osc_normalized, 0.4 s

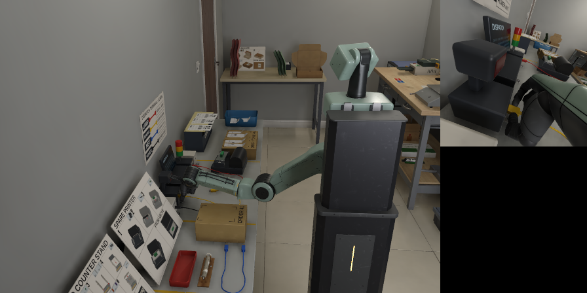R 381 717 31, 7 33 -94, 99 -10 4, 6, tips 21 37 129, 26 71 132, 8 54 76, -14 51 67. Base. Camera -1290 318 1059, 91 11 -40, 10 -99 -3

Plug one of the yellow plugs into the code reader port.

[0.001, -0.049, -0.004, 0.000, 0.000, 0.000, 0.86, 0.001, -0.008, 0.002, -0.001, 0.012, -0.003, 0.000, 0.000, 0.000, 0.000, 0.000, 0.000, 0.000, 0.000, 0.000]
